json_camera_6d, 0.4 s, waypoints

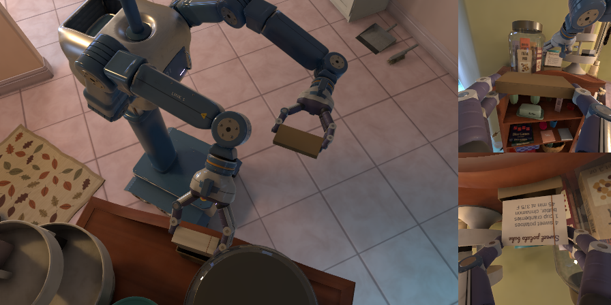R -66 175 675, -31 94 14, 89 33 -30, 91, tips 0 -54 146, 12 53 147, -12 54 146. L 175 -39 809, -43 81 -40, -90 -37 24, 102, tips 0 64 145, 12 -60 146, -12 -51 147. Camera 833, -5 -46 -89
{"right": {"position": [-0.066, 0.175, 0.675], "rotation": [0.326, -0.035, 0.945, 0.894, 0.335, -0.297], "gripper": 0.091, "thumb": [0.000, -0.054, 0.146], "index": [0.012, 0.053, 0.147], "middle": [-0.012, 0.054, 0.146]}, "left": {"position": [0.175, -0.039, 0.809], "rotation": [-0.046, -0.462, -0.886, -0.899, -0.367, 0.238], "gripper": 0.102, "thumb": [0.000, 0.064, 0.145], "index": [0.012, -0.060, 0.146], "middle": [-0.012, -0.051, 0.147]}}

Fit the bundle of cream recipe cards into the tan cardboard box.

{"right": {"position": [-0.068, 0.179, 0.677], "rotation": [0.323, -0.029, 0.946, 0.892, 0.344, -0.294], "gripper": 0.076, "thumb": [0.000, -0.033, 0.145], "index": [0.012, 0.034, 0.146], "middle": [-0.012, 0.036, 0.146]}, "left": {"position": [0.175, -0.039, 0.809], "rotation": [-0.046, -0.462, -0.886, -0.899, -0.366, 0.238], "gripper": 0.087, "thumb": [0.000, 0.058, 0.146], "index": [0.012, -0.051, 0.147], "middle": [-0.012, -0.051, 0.147]}}
